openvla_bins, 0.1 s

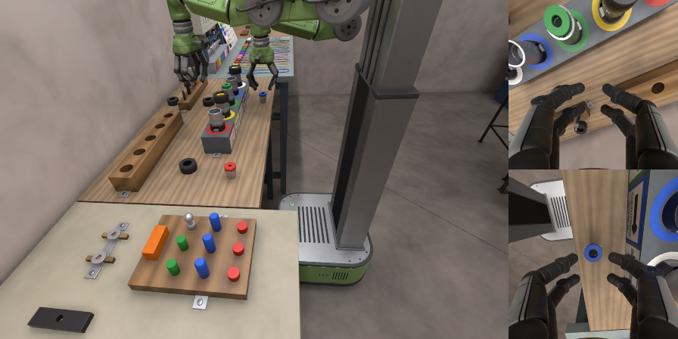R 36 -342 999, 7 76 64, -98 -7 19, 44, tips 18 -30 146, 18 30 146, -18 30 146, -18 -30 146. L -209 -313 859, 5 76 65, -55 56 -61, 25, tips 18 20 146, 18 -21 146, -18 -20 146, -18 20 146. Base. Camera 1304, -7 -77 -64

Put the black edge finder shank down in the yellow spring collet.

128 128 128 128 128 128 89 128 128 128 128 128 128 128 128 128 128 128 128 121 125 136 127 97 102 42 128 128 128 128 128 128 128 128 128 128 128 128 128 128 128
